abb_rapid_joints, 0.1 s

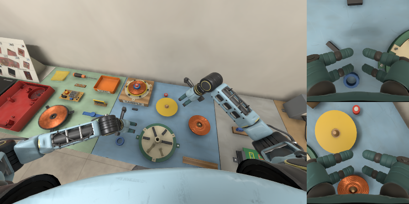R joints 19 42 -27 107 48 -82 85, 491 -220 117, 28 21 -94, 60 -80 0, 15, tips 19 -15 109, 19 16 109, -19 16 109, -19 -16 109. L joints 33 52 -77 125 25 -69 147, 372 132 51, 35 -12 -93, -32 -95 0, 15, tips 19 16 109, 19 -15 109, -19 -16 109, -19 16 109. Torso joints 785. Base. Head -4 57. Camera 123 -5 672, 54 -3 -84, -6 -100 0
T_ROB_R: MoveAbsJ [18.6,41.8,-27.0,107.4,47.9,-82.0,85.2], vmax, fine, tool0;
T_ROB_R: g_MoveTo 14.8;
T_ROB_R: Set_thumb [18.6,-15.3,109.2];
T_ROB_R: Set_index [18.6,15.6,109.1];
T_ROB_R: Set_middle [-18.6,15.7,109.3];
T_ROB_R: Set_ring [-18.6,-15.6,109.4];
T_ROB_L: MoveAbsJ [33.0,52.2,-76.7,124.7,25.1,-69.5,147.5], vmax, fine, tool0;
T_ROB_L: g_MoveTo 14.8;
T_ROB_L: Set_thumb [18.6,15.7,109.2];
T_ROB_L: Set_index [18.6,-15.4,109.3];
T_ROB_L: Set_middle [-18.6,-15.8,109.0];
T_ROB_L: Set_ring [-18.6,15.9,109.1];
Set_torso [785.1];
Set_base [0.0,0.0,0.0];
Set_head [-3.7,57.0];

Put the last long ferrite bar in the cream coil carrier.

T_ROB_R: g_MoveTo 14.9;
T_ROB_R: Set_thumb [18.6,-14.9,109.3];
T_ROB_R: Set_index [18.6,14.8,109.2];
T_ROB_R: Set_middle [-18.6,15.8,109.2];
T_ROB_R: Set_ring [-18.6,-15.1,109.5];
T_ROB_L: MoveAbsJ [30.8,51.3,-73.7,123.4,22.4,-73.6,157.8], vmax, fine, tool0;
T_ROB_L: Set_thumb [18.6,15.3,109.2];
T_ROB_L: Set_index [18.6,-15.5,109.2];
T_ROB_L: Set_middle [-18.6,-15.7,109.2];
T_ROB_L: Set_ring [-18.6,15.8,109.3];
Set_base [-0.1,0.2,0.0];
Set_head [-3.5,57.1];
